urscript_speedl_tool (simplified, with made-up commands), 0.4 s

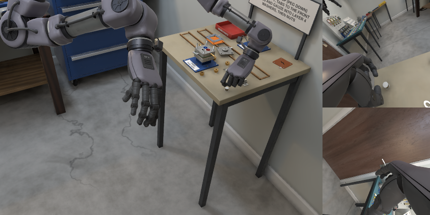R -44 506 565, -36 87 -34, 56 -10 -82, 96, tips 15 -12 123, 26 105 124, 5 106 125, -16 106 122, -40 102 103. L 305 760 1007, -6 100 5, 70 1 71, 11, tips 16 -28 108, 23 -65 110, 5 -44 74, -11 -40 66, -27 -37 59. Base. Camera 797, 2 66 75, 100 -3 0

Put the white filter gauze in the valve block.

right: speedl(in_tool([0.000, 0.000, 0.000, 0.00, 0.00, 0.00]), a=5)
right: rq_move(0)
right: set_thumb([0.000, 0.000, 0.000])
right: set_index([0.000, 0.000, 0.000])
right: set_middle([0.000, 0.000, 0.000])
right: set_ring([0.000, 0.000, 0.000])
right: set_little([0.000, 0.000, 0.000])
left: speedl(in_tool([0.015, 0.002, 0.062, 0.00, 0.00, 0.00]), a=5)
left: rq_move(226)
left: set_thumb([0.000, 0.000, 0.000])
left: set_index([0.000, 0.000, 0.000])
left: set_middle([0.000, 0.000, 0.000])
left: set_ring([0.000, 0.000, 0.000])
left: set_little([0.000, 0.000, 0.000])
set_base([0.000, 0.000, 0.000])
